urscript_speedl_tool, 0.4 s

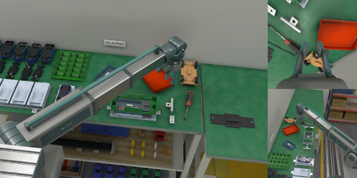R 253 1226 1178, 0 100 1, -61 0 80, 31. Base. Camera 1337, 4 74 67, 100 -5 0

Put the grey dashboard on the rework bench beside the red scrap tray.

speedl(in_tool([0.241, -0.077, -0.006, 0.02, 0.00, 1.13]), a=5)
rq_move(172)
set_base([0.000, 0.000, 0.000])
